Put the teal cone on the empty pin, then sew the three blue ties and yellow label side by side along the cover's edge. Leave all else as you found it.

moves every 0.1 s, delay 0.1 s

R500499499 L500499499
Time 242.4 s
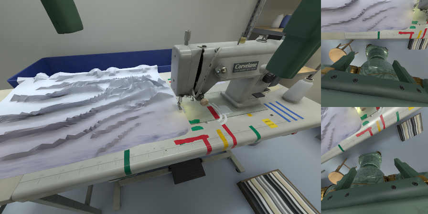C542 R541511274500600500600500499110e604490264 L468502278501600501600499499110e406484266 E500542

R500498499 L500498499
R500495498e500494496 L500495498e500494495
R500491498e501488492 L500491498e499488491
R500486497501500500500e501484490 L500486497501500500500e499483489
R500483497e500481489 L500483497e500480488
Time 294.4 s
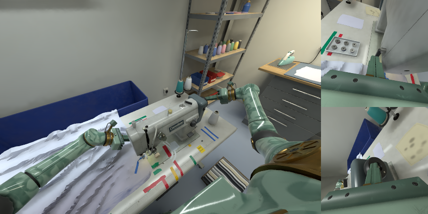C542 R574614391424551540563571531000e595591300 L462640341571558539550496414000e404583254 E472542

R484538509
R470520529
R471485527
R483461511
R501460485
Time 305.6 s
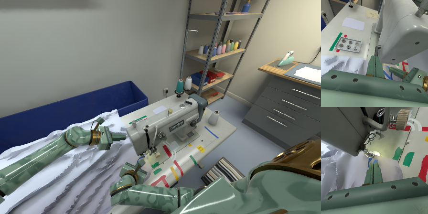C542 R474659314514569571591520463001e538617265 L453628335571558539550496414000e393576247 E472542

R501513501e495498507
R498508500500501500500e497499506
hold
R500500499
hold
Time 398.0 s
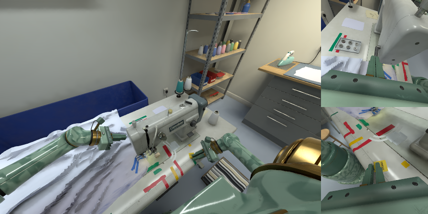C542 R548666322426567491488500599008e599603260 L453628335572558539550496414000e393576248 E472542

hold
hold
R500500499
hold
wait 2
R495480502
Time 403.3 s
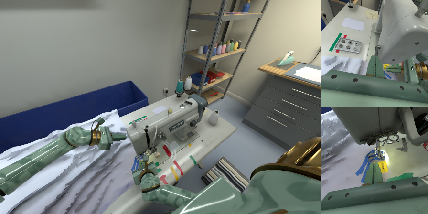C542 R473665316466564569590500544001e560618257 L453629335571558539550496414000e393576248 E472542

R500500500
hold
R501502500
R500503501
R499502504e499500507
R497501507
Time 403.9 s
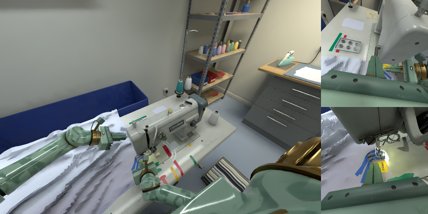C542 R472665317466564569590500544001e559618259 L453628335572558539550496414000e393576248 E472542

R496501509
R496500508
R498500505
R499501502
hold
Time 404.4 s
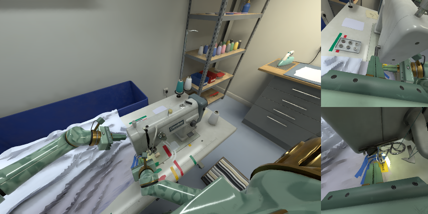C542 R471665320466564569590500544001e558618261 L453629335572558539550496414000e393576248 E472542

hold
hold
hold
hold
hold
hold
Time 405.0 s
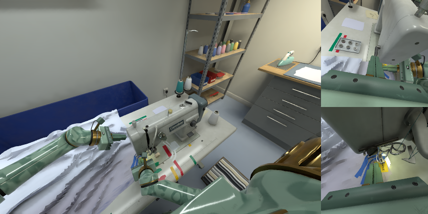C542 R471665320466564569590500544001e558618261 L453629335572558539550496414000e393576248 E472542

hold
R500500499 L514505508
R501500498 L526510514
R501501499 L522516512
L511520506
L507521505
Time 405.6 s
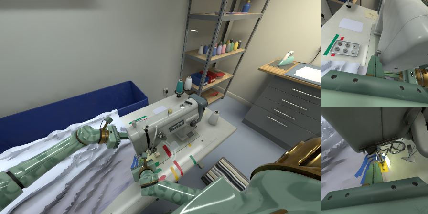C542 R471665319466564569590500544001e558618261 L461634339572558539550496413000e401580253 E472542

L509519506
L504509504
L497501500
hold
L498499499
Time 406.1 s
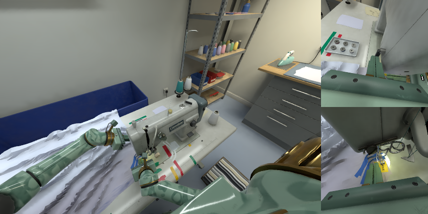C542 R471665319466564569590500544001e558618261 L463640341572558539550496413000e405582254 E472542

hold
hold
R500497499
R500495499500500500511
R500496500
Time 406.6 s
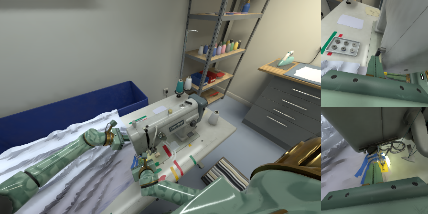C542 R471665319466564569590500544001e558618260 L462640341572558539550496414000e405582254 E472542

hold
hold
R501498498
R505492488
R509488479
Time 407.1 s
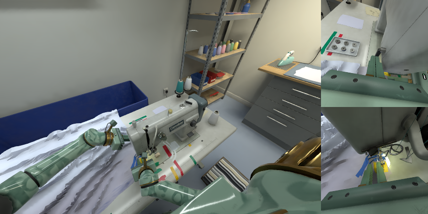C542 R471663318466564569590500544012e558618260 L462640341572558539550496414000e405582254 E472542

R507491484
hold
R500500500
hold
R502499497499501499497
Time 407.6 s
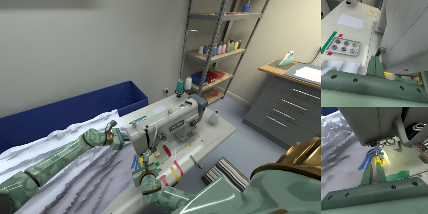C542 R474661313466564569590500544012e561618255 L462640341572558539550496414000e405582254 E472542

R514494488492504496500e503499489
R527489480484507493500
R536488483482506493500
R542490492484505493491
R546493504487502494500
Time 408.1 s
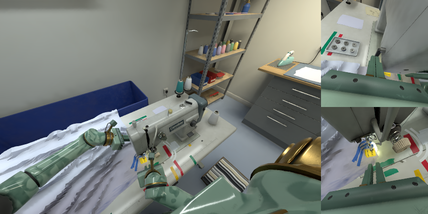C542 R486656307477580555593501537000e563617248 L462640341572558539550496413000e405582254 E472542

R548494513489500495500e523497502
R549493518491501498500e526496507
R548491521492504501500e527494507
R545489523493507505500e527493507
R544487524494508507500
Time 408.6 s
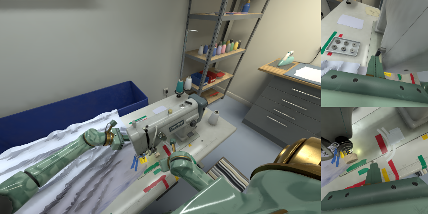C542 R511652315482590540595505532000e575615247 L462640341572558539550496414000e405582254 E472542

R543487524494509508500
R543486526494509508500
R541486525494509508500
R541486525494509509500
R541486525494509509500
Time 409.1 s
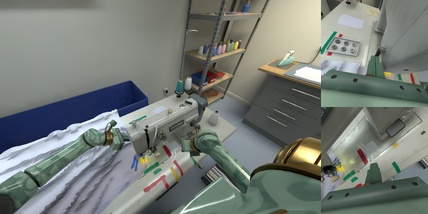C542 R534645328474590533596523515000e590609252 L462640341572558539550496414000e405582254 E472542

R541486525494509508500
R539484527494509508500
R538483529495507509500e518486518
R536482531499502508500e513489515
R534482531504497507500
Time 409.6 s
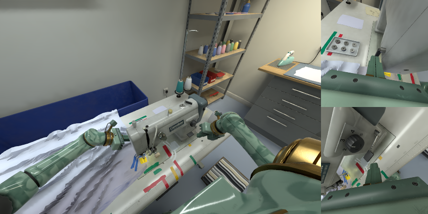C542 R556637343463588529592539498000e602601261 L462640341572558539550496414000e405582254 E472542

R533480533506495508500
R532479535506494508500e507491522
R530479535506494507500e505491526
R530479535506495507500e504489528
R530478536506495507500e503487531
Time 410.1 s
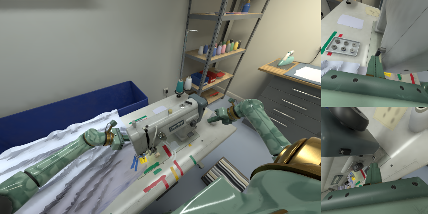C542 R574626362448579532585552511000e607595271 L462639341572558539550496414000e405582254 E472542

R530477536506494508500e501485535
R525478536506495509500
R517478538507496510500
R503478542508496514500
R491480541508497516500
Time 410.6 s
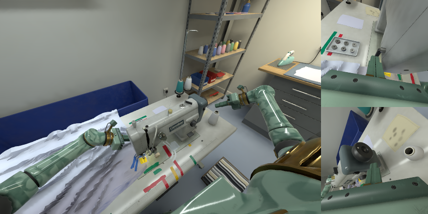C542 R586613385429561535570566528000e605585296 L462639341571558539550496414000e405582254 E472542

R491487527505499511500
R495496509502500504500
R499500500
R500500499
R498502499
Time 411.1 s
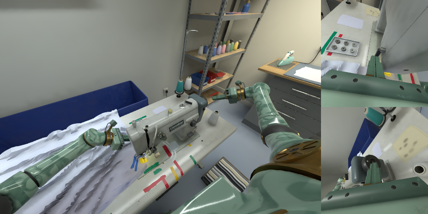C542 R584609392423551537563571532000e601582303 L462639341572558539550496414000e405582254 E472542

R489511497
R480518495
R479516492
R482512492
R485522502
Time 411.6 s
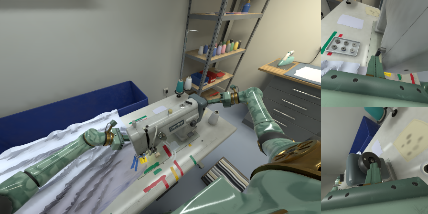C542 R576615389423552537563571532000e600588300 L462639341572558539550496414000e405582254 E472542

R482534515
R472517528
R470486531
R484462511
R502457485500500501500
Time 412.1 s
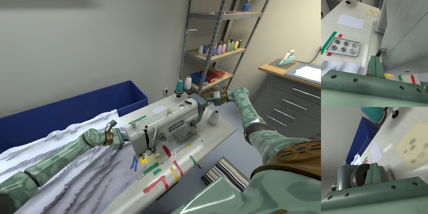C542 R568619400423552538563571531000e591587308 L462640340571558539550496414000e404582253 E472542

R514481465e521511470
R517510460
R503536481
R486541507
R473518525
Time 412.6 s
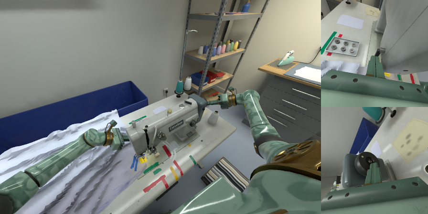C542 R575620391424551540563571531000e596591299 L462640341571558539550496414000e404582255 E472542

R469490531
R481464514
R499456488
R513479467
R517507461500498501500
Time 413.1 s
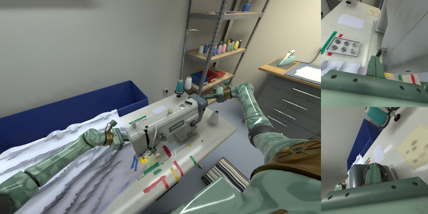C542 R571612396424552539564570531000e594587305 L462640340571558539550496413000e405582253 E472542

R505534479
R488542504
R474522524
R468494532
R480466515
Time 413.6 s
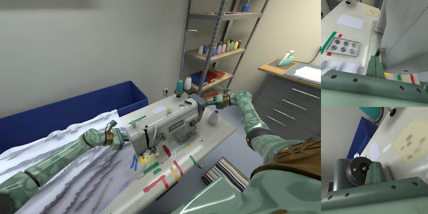C542 R570623397423551539563571531000e592589304 L462640341571558539550496414000e404582254 E472542

R498457490e512500491
R512476468
R518503459
R507532476
R490542501
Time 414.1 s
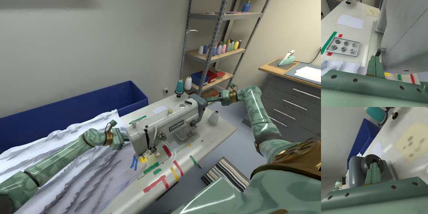C542 R575617390424551540563571531000e596591299 L462639341571558539550496413000e404582254 E472542

R475524523
R468497532
R478468518
R495456493
R511473470
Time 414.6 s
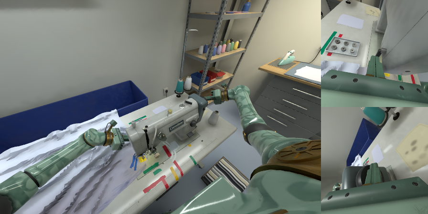C542 R569616399424552539564571531000e590587308 L462640340571558539550496414000e404582253 E472542

R518500459e518514468
R508530474e499515483
R492543498
R476527521
R468501532
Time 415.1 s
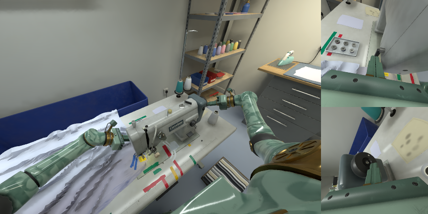C542 R574623393423551539563571531000e594592301 L462639341571558539550496414000e404582255 E472542

R477470519
R493456496
R509471472
R518496459
R509528472
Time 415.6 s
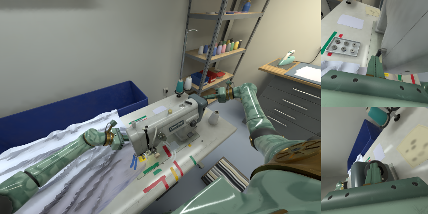C542 R573611394424551540564570531000e594588304 L462640341571558539550496413000e404582254 E472542

R493542495
R477530519
R468505532
R475473522
R491456499e505496500
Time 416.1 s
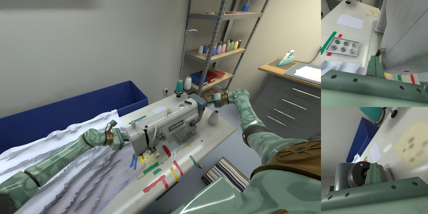C542 R569621399423551539563571531000e589588307 L462640341571558539550496414000e404582253 E472542

R508468474
R518492459
R510525470
R495542492
R479530516
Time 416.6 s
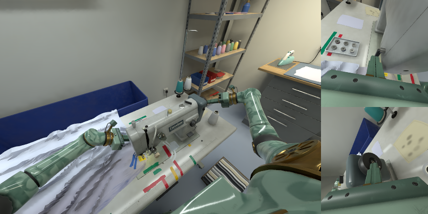C542 R575618390424551540563571531000e595591300 L462639341571558539550496414000e404582254 E472542

R469510530
R475496522
R486496506
R492502498
hold
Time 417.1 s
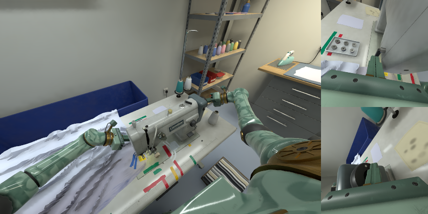C542 R568622399423551539563571531000e588588309 L462639341571558539550496414000e404582254 E472542

R493498499
R494480499
R496462496
R507464477
R517489459e519513469
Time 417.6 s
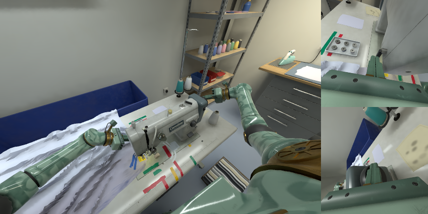C542 R571612396424552539564570531000e593588304 L462640340571558539550496413000e404582253 E472542

R511524469e504516479
R496542492e488510500
R479533517e478498523
R468508532e475486535
R475475522
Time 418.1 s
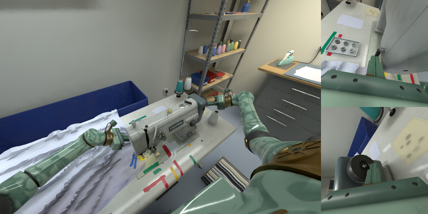C542 R571623395423551539563571531000e591591304 L462639341571558539550496414000e404582254 E472542

R490457501
R507466475
R518490459
R511524469
R496542492
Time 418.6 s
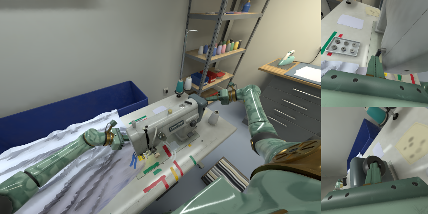C542 R575614391424552540564570531000e595590301 L462640341571558539550496413000e404582254 E472542

R478532517
R468509532
R474475523
R489456501
R507466475e516506481
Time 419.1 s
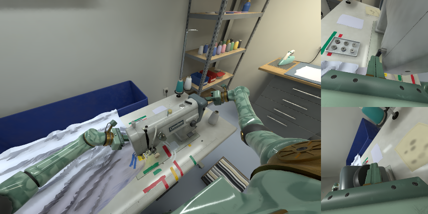C542 R569615399424552539564570531000e590588307 L462640340571558539550496414000e404582253 E472542

R518490459e518514469
R511524469e505515479
R496542491
R478532517
R468509532
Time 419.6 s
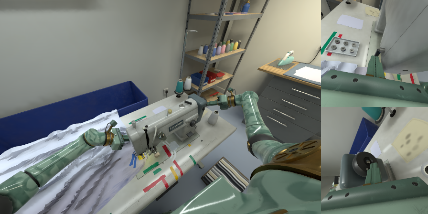C542 R574622392424551540563571531000e592593301 L462640341571558539550496414000e404582255 E472542

R474475523
R490457501
R507467475
R517491460
R510524470
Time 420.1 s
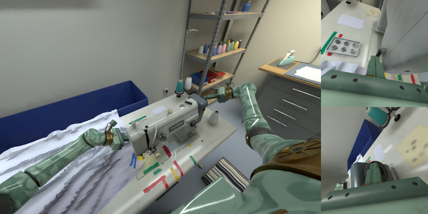C542 R572611394424552539564570531000e592589305 L462640341571558539550496413000e404582254 E472542

R496542491e486511500
R479533516
R468509532
R474475523
R490456501
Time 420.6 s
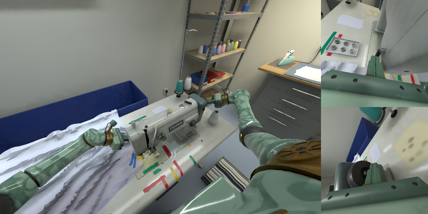C542 R569621399423551539563571531000e587590307 L462640341571558539550496414000e404582253 E472542

R507467475
R517491460
R510525470
R496542491
R479533516
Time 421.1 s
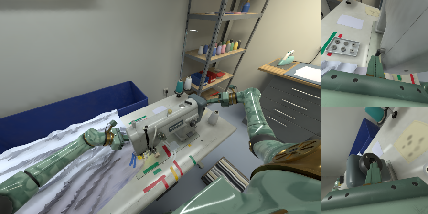C542 R575617391424551540563571532000e593592301 L462639341571558539550496414000e404582254 E472542

R468509532
R474475523
R489456501e502495503
R507467475e514508481
R518491459e519515469
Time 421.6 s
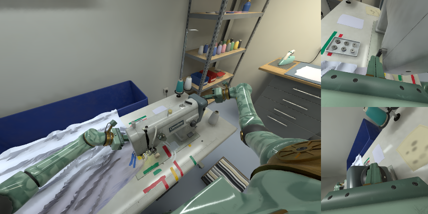C542 R571612396424551539564571531000e590590305 L462640341571558539550496414000e404582253 E472542

R511525470
R495542492
R478532517
R468509532
R475475522
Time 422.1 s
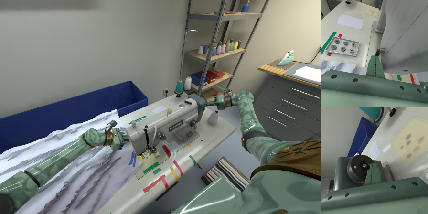C542 R570623397423551539563571531000e586590308 L462640341571558539550496414000e404582254 E472542

R490456501
R507467475
R517491459e517516470
R510525470
R495542492
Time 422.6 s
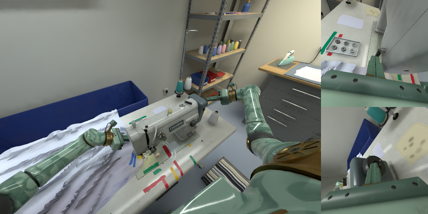C542 R575615390424551540564571531000e591593301 L462640341571558539550496414000e404582254 E472542

R478532517
R468509532
R475475522
R490457500
R507467475
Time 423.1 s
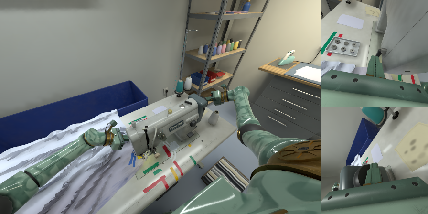C542 R568617399424552539564571531000e586589308 L462640340571558539550496414000e404582253 E472542

R517491460e517516470
R510523470e503515481
R496539491e489509499
R490532499
R490517499
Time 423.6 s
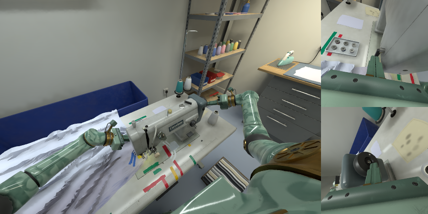C542 R574622391423550540563571531000e589594302 L462640341571558539550496414000e404582254 E472542

hold
hold
R486503510
R478503522
R479500519
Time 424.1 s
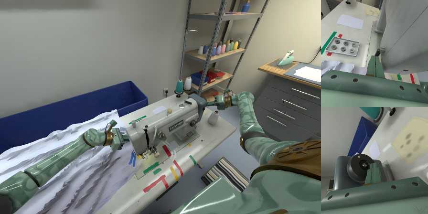C542 R570624396423551539563571531000e585591308 L462639341571558539550496414000e404582254 E472542

hold
R492502498
hold
hold
R511499498 L502508509
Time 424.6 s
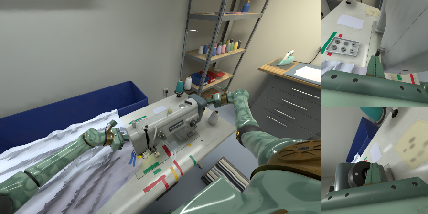C542 R569623398423551539563571532000e585590309 L462639341571558539550496414000e404582254 E472542

R528495495499499500515 L505515516
R538492484 L510511514
R539492474500500500530 L512504508
R537492469 L509501500500499501500
R536492468500499500515 L504500494
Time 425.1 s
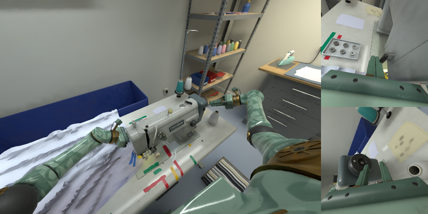C542 R585620390423552538563571531030e593587307 L466644346572558539550496413000e415584260 E472542

R536494468 L499499491
R534494470 L493498489
R520495480 L490495488
R507496491 L490491487
L492487489
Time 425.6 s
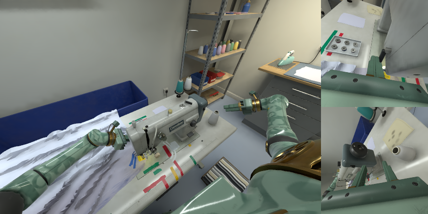C542 R600617377423552537563571532045e603587295 L463643343570559540551497414000e409583256 E472542

L495485490
L498483492
L500483495
L501486499
L499490502
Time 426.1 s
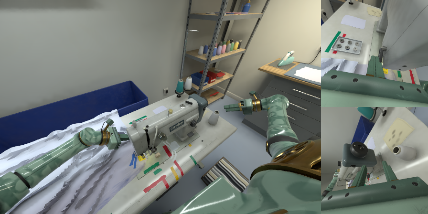C542 R601617377423552537563571532045e604587296 L459636340570559540551497414000e401580253 E472542

L492486493
L482479481500500499513
L478475474
L478474472500501500523
L479474473
